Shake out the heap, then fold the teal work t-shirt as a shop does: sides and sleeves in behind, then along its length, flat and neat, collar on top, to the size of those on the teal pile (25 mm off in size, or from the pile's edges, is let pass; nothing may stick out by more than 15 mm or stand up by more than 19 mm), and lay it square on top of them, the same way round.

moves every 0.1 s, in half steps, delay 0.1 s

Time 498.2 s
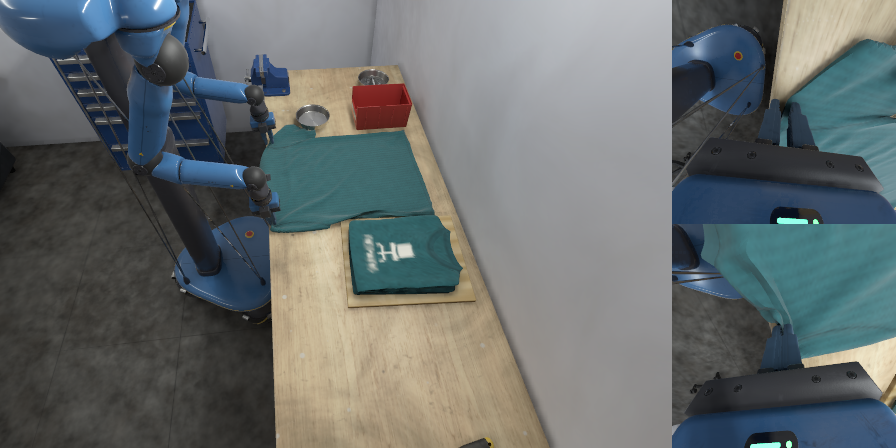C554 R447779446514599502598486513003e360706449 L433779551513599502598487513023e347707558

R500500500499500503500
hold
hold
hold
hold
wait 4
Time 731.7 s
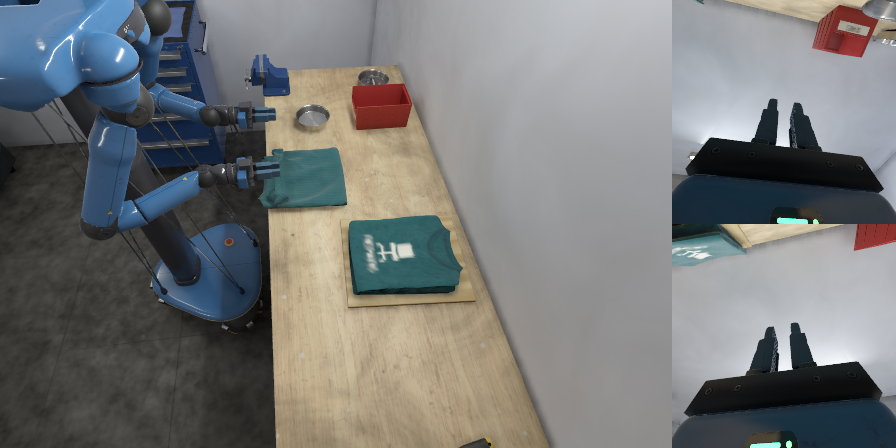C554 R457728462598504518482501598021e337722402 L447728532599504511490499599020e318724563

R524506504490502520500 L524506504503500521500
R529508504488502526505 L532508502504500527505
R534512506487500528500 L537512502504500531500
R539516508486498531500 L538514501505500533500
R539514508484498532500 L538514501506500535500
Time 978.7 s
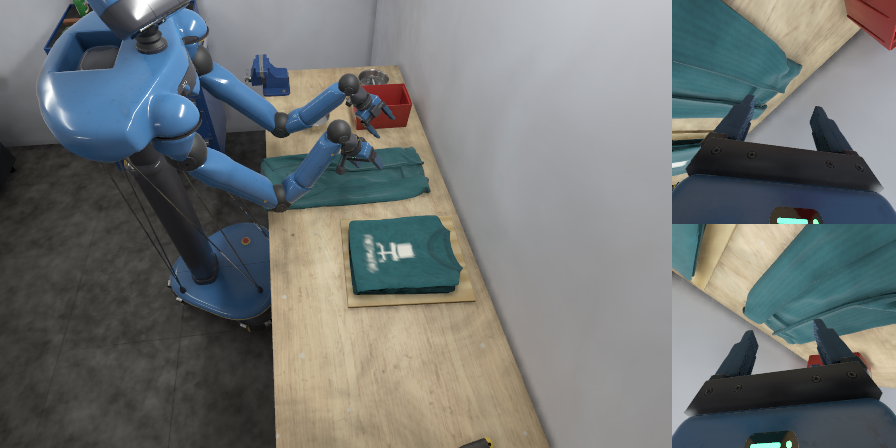C554 R533743483551583522418538543079e453755454 L549742534563577499563449559079e449746538

R514490489480478490500 L469492504517522503500
R513490489480478490505 L469492504517520503504
R513492489480478490500 L467494505518520505500
R514492489480478490504 L466494503518522505505
R514492489480478490500 L468494502517522503500
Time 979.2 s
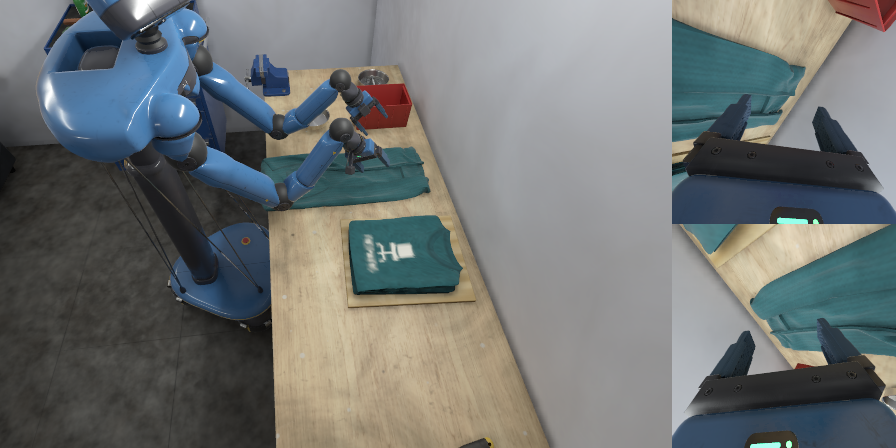C554 R537741480554582517416552516092e455753454 L540741535561579500574443536092e446749539

R513492489482480491500 L470494503517522503500
R511494490485484492500 L475496503514518502500
R508496494488488495500 L481498502510512502500
R505498497
hold
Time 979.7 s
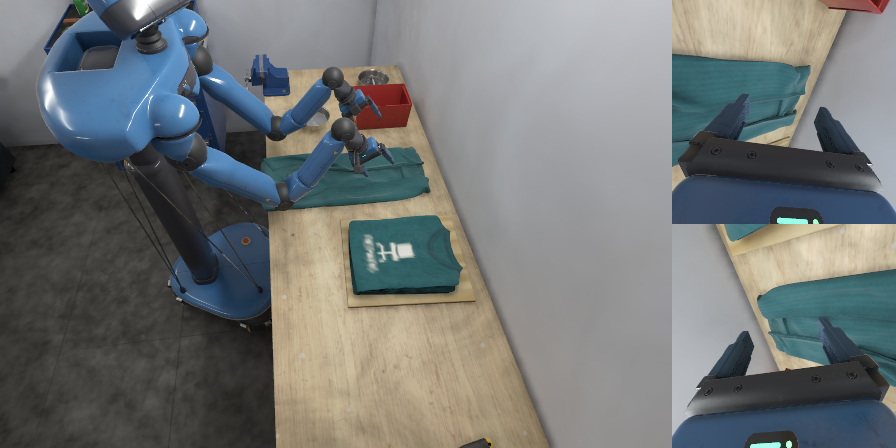C554 R540739477557581514419559495092e456752454 L533740536559580500579441516092e444751539

R500500500500500500500
L498498501
hold
L499500498
R502500499504504500500 L497502495496496502500
R508500498506508499495 L495504489490490503495
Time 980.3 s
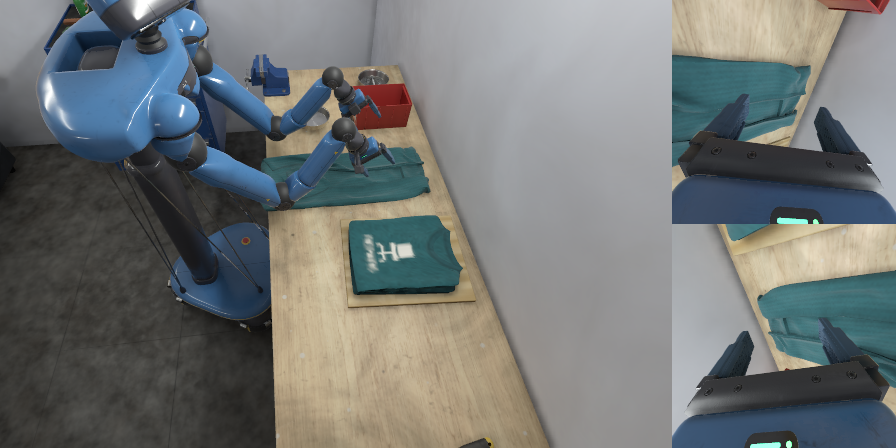C554 R540739477558581514419559496092e456752454 L533740535559581500580442516092e444751539

R514500497511512499500 L492506479484484503500
R516500497513516500491 L490508474480480505491
R518502496516516501500 L490510474479478508500
R519502498516516501495 L490512474478478509494
R521502497516516501500 L490512474478478506500
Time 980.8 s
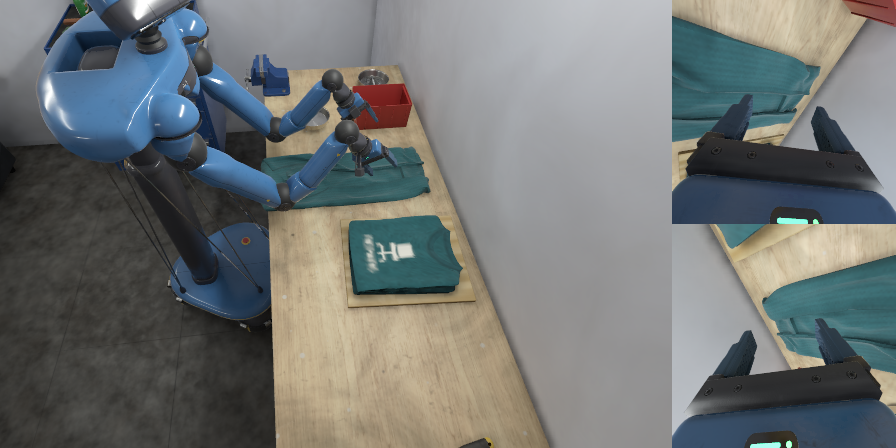C554 R544740477559579516419558511083e457752453 L531742530556583497578449536083e444751537

R521504498515518499496 L490512474478478506496
R521504498515518499500 L490512474478478506500
R521504498514516502495 L490514474478478506495
R521504497514516502500 L490514474477478507500
R521506498515518499496 L491512473477480507496
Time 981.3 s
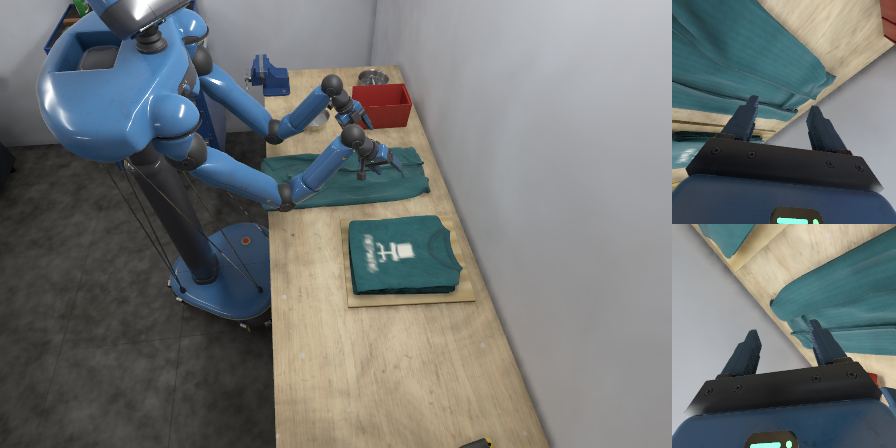C554 R550741476561577518422554532069e458751452 L528745523552585491570464562069e442752535

R522506500515518499500 L491514473478480506500
R522506500516516501495 L490514476478478506495
R524506499516516501500 L490514476478478506500
R523508498515516499496 L490514476478478506496
R524506499515518499500 L491514473478478509500
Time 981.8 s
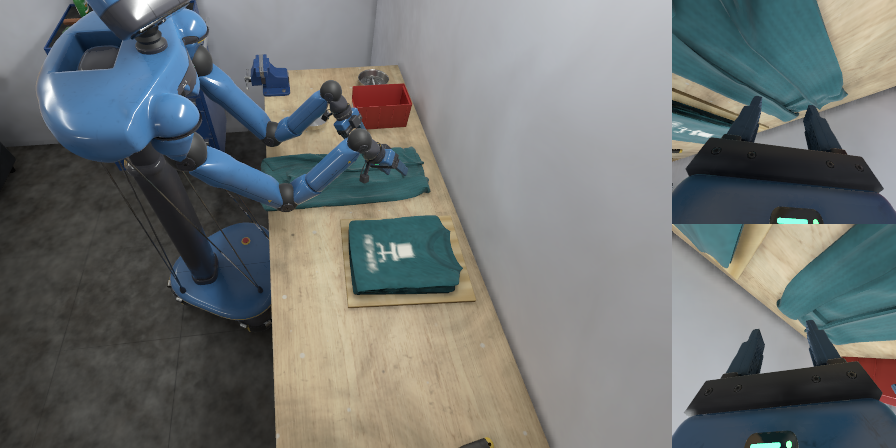C554 R557743476563575519429547552060e460750451 L526749516550585483556483581060e439754534

R524506499516518501496 L491514473478480509496
R525508501516516501500 L490516476480480510500
R525510501519514502497 L490518476481480511497
R525510501519514502500 L490518476480480514500
R525510501519514502496 L490518476480480514496
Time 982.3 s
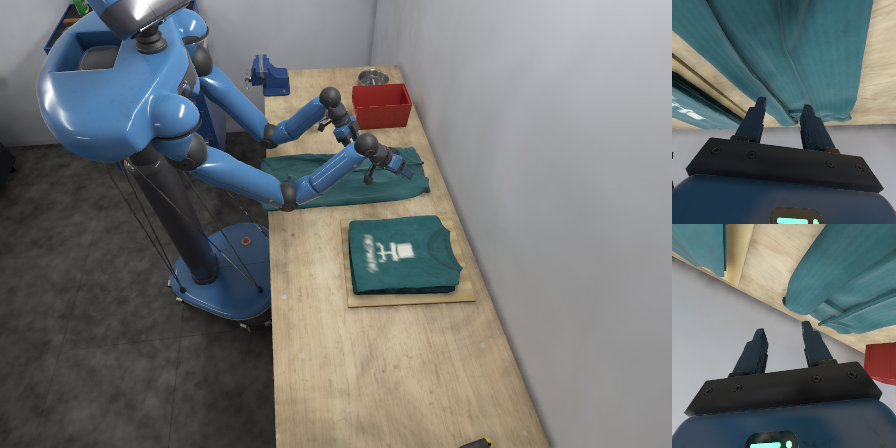C554 R565746476566573521439535571049e462748450 L523754508545585475537507592049e437756533

R526512503519514502500 L490520476480480514500
R528512502517514503497 L490520476480480514497
R528514502517514503500 L490520476480480514500
R530514501519514502496 L492520475480480514496
R530516501519516502500 L492522475480480514500
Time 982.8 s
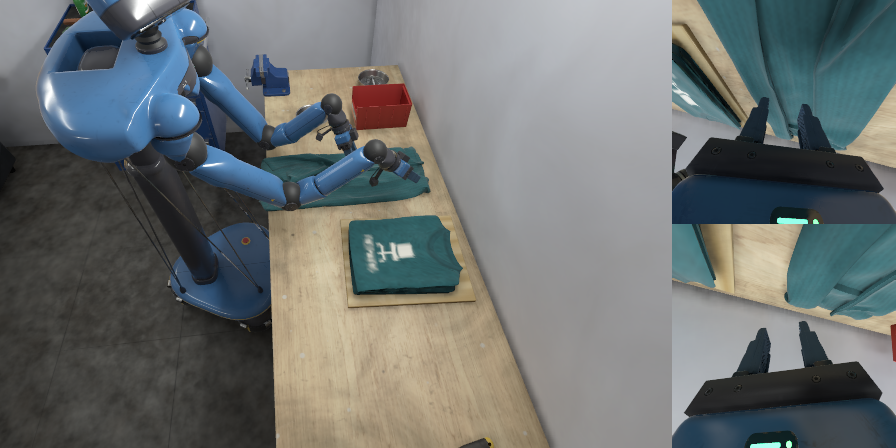C554 R572749477567571524448521583042e464746449 L521759502540586468518527595042e435757533

R530516503519516502497 L490522476479480512497
R530516503519514502500 L491522478479480512500
R529514504518514500500 L492520479480480514500
R523512502513512500500 L493516481484484512500
R517510503510508502500 L496512487488490508500
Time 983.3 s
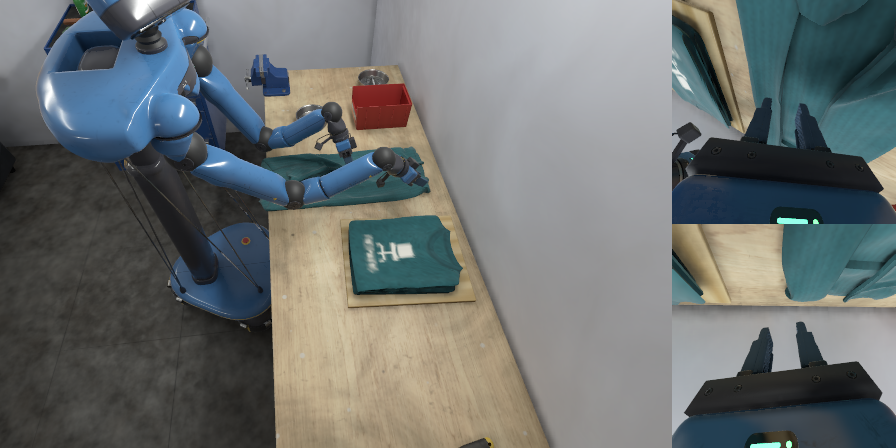C554 R580754477569568527460505592035e466743449 L519766496536584459495546589035e432760533

L499506494495494503500
R500500500502500499497 L499502498498498501497
R500500500502500499497 L497500499500500500497
L498498501500500500497
R500498500 L500498500500500500497
